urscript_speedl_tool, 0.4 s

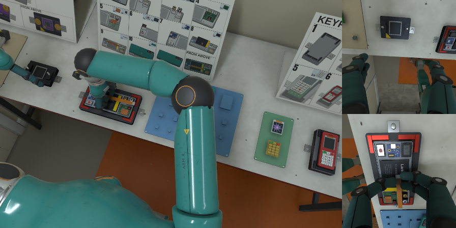R -219 910 377, 0 100 1, 26 -1 97, 5, tips 0 -12 130, 12 10 131, -12 10 131. L -472 804 399, 1 100 0, 96 -1 -29, 126, tips 0 75 145, 12 -74 147, -12 -74 147. Base. Camera 1794, -1 94 33, 100 1 0

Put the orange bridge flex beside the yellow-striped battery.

speedl(in_tool([0.058, -0.018, -0.008, 0.00, 0.00, 0.06]), a=5) # right
rq_move(255) # right
set_thumb([0.000, 0.000, 0.000]) # right
set_index([0.000, 0.000, 0.000]) # right
set_middle([0.000, 0.000, 0.000]) # right
speedl(in_tool([0.000, 0.000, 0.000, 0.00, 0.00, 0.00]), a=5) # left
rq_move(0) # left
set_thumb([0.000, 0.000, 0.000]) # left
set_index([0.000, 0.000, 0.000]) # left
set_middle([0.000, 0.000, 0.000]) # left
set_base([0.000, 0.000, 0.000])
